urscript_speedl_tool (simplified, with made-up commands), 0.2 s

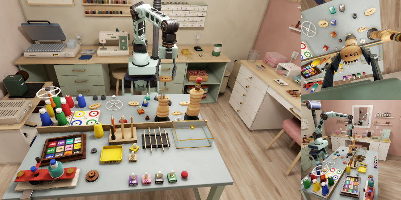R 102 493 956, 0 100 0, 100 0 9, 75. Base. Camera 1683, 2 57 82, 100 -3 0

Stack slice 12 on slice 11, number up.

speedl(in_tool([0.000, -0.001, 0.020, 0.00, 0.00, 0.00]), a=5)
rq_move(133)
set_base([0.000, 0.000, 0.00])
